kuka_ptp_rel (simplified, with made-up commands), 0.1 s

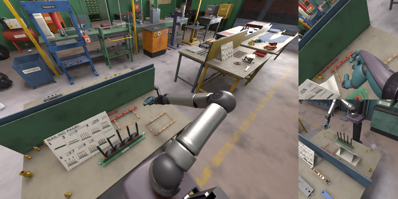R joints 79 66 56 100 8 14 6, 571 -169 301, 34 82 -47, 75 -53 -39, 26, tips 16 19 106, 17 75 107, 6 44 75, -10 40 67, -22 39 60. Torso joints 837. Base. Head -31 45. Camera 11 109 966, 61 -36 -71, -52 -86 0

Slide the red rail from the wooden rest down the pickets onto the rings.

PTP_REL {A1 0.02, A2 0.00, A3 0.00, A4 -0.04, A5 -0.03, A6 0.05, A7 0.02}
GRIP(25.9)
SET_torso({t1 -7.2})
